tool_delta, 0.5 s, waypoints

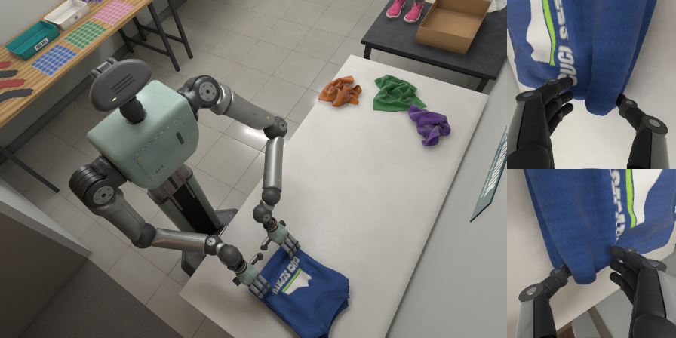R -174 1387 303, 35 89 -30, 66 -46 -59, 56, tips 0 -38 145, 23 35 147, 0 36 147, -23 36 146. L -46 1392 461, 37 87 -32, -66 49 57, 63, tips 0 45 145, 23 -36 147, 0 -36 147, -23 -36 146. Base. Camera 2266, -12 84 53, 99 14 0

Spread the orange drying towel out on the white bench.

R484417430520500500499t500500500i500501500m500500500r500500500 L466586423475500500493t500493500i500499500m500499500r500500500 B500500500
